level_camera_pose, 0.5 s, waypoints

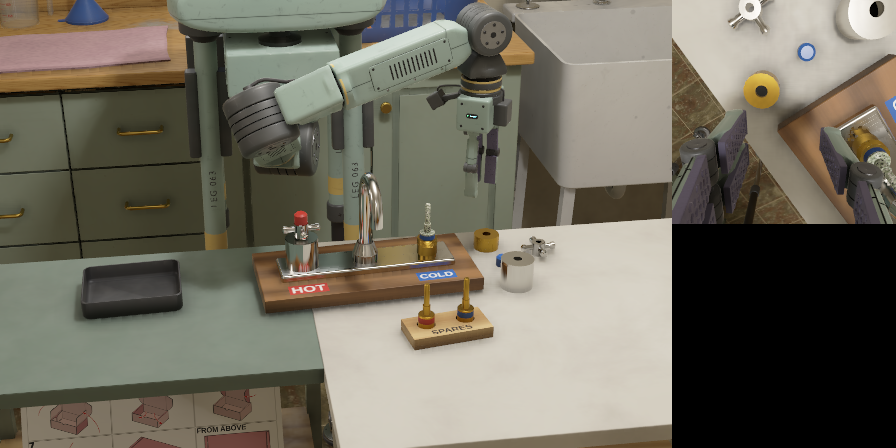R 215 705 1616, 0 100 0, -40 0 -92, 52. Camera 838, -1 44 90, 100 2 0
R554676654500600500460500408052

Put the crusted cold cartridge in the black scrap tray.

R534674637499600500455499411052
